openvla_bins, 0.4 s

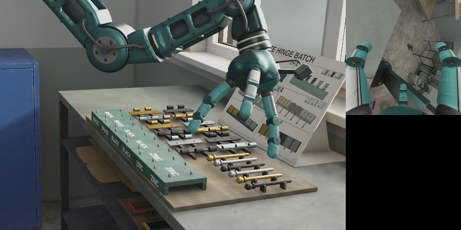R 110 25 908, -30 87 -39, -80 -45 -40, 148, tips 0 -84 153, 73 42 153, -73 42 153. Base. Camera 476, 5 -96 -26

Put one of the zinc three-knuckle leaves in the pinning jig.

117 130 151 147 188 104 255 128 128 128 128 128 128 128 128 128 128 128 128
